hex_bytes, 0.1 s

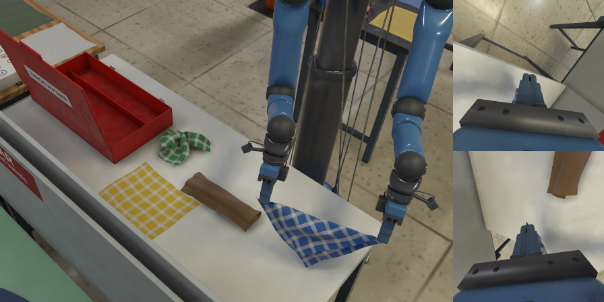R 140 1098 863, -14 92 -36, 35 39 85, 3. L 459 1097 735, -15 92 -36, -34 -39 -85, 2. Base. Camera 1305, 2 72 69, 100 -3 0

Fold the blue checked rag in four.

80B87B8298137FA802F0780278C8227F97FB7FFFFF800800800
